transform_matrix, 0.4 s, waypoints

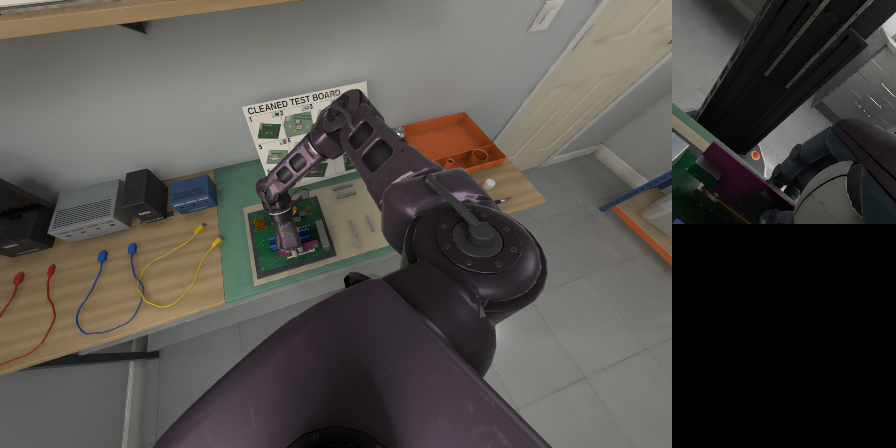R 367 -130 81, -1 -2 -100, -90 43 0, 8, tips 11 28 104, 20 49 105, 4 49 105, -8 36 47, -18 35 42. Base. Head -42 62. Camera 99 -45 708, 35 -32 -88, -67 -74 0
matrix: -0.426 -0.904 -0.010 0.367 -0.904 0.427 -0.015 -0.130 0.018 0.002 -1.000 0.081; gripper: 0.008; thumb: 0.011 0.028 0.104; index: 0.020 0.049 0.105; middle: 0.004 0.049 0.105; ring: -0.008 0.036 0.047; little: -0.018 0.035 0.042
base: 0.000 0.000 0.000
head: -0.732 1.077

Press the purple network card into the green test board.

matrix: -0.426 -0.905 -0.010 0.366 -0.904 0.426 -0.016 -0.131 0.019 0.002 -1.000 0.076; gripper: 0.000; thumb: 0.013 0.045 0.098; index: 0.018 0.039 0.102; middle: 0.005 0.042 0.102; ring: -0.009 0.036 0.047; little: -0.018 0.035 0.043
